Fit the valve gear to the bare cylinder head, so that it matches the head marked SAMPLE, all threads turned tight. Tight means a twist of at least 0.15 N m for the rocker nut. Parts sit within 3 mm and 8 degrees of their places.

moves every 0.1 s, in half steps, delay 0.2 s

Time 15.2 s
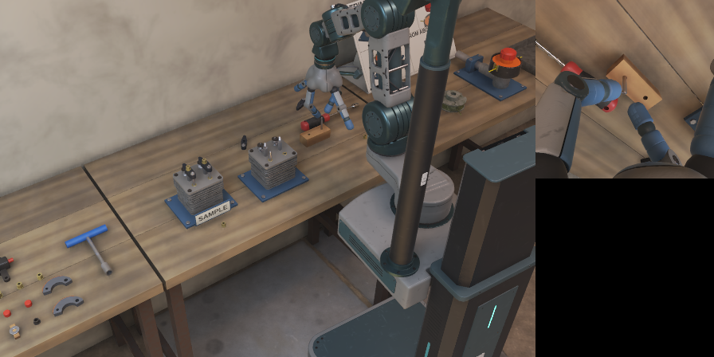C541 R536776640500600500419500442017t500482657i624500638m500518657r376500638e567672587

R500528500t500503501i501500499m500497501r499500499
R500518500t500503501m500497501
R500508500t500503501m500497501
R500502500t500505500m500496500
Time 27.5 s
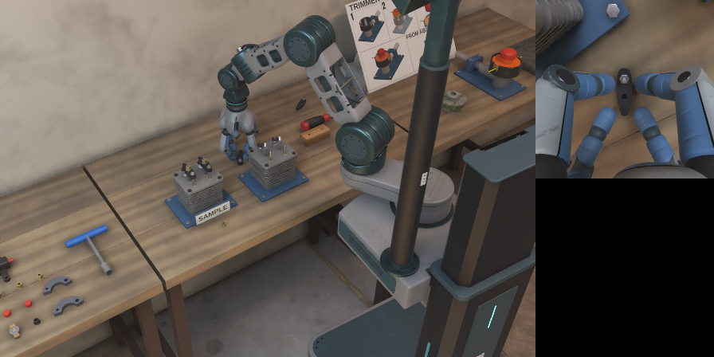C541 R475794613500600500430500571036t500473657i528500657m500528658r472500657e522685580

R502502501t500505500i495500500m500495500r505500500
R502502501t500505500i495500500m500495500r505500500
Rt500499500i500500499m500495500r505500500
R500502500t500503499i495500498m500496498r504500498
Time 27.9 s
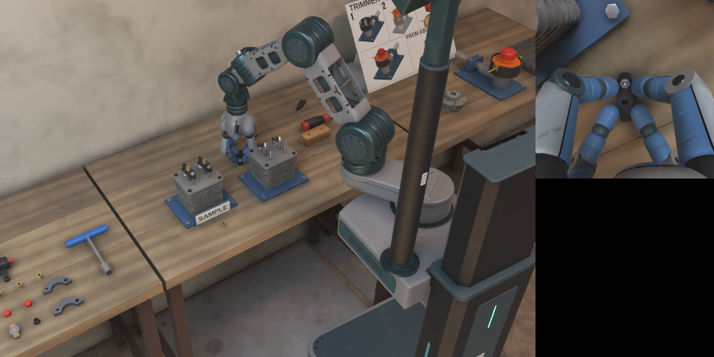C541 R475796613500600500429500571024t500478657i522500658m500522658r478500657e521686581

Rt500506497i491500496m500492496r507500496
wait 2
R500500500
R500496500r505500498
R500484500i495500498m500495498
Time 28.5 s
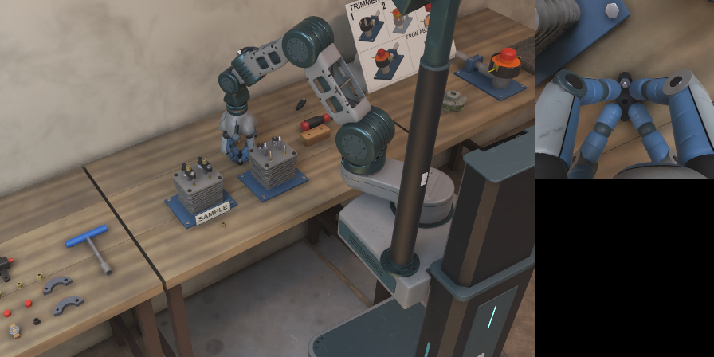C541 R475795613500600500430500571018t500481656i519500656m500518657r482500656e521686581

R500468500500498500500t500503499i494500498m500495498r505500498
R500442500500492500500t500504498i493500497m500494497r506500497
R502420501500486500500t500505498i492500496m500493496r508500496e526474476
R503406499500480500500i491500495m500491495r509500496
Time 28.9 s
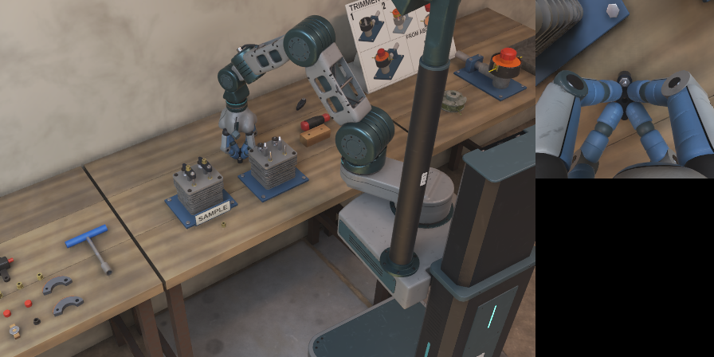C541 R475792613500600500429500571014t500483656i517500656m500516656r484500655e523684580

R503402495500474500500t500506497i489500495m500490495r510500495
R518406488498468499500t500507496i488500494m500489494r511500494
R536414479498466499500t500508496i487500493m500488493r512500493
R556432463500468500500
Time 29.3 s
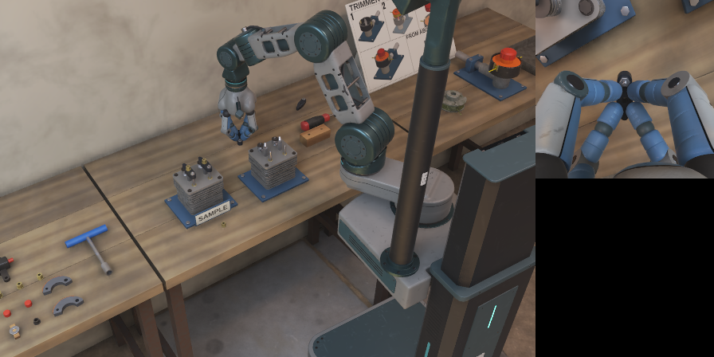C541 R475773613500600501420499560014t500483656i517500656m500516656r484500656e529678575

R570450451500470500500
R578466446499472497500
R580476446499472497500
R575484450498474499500
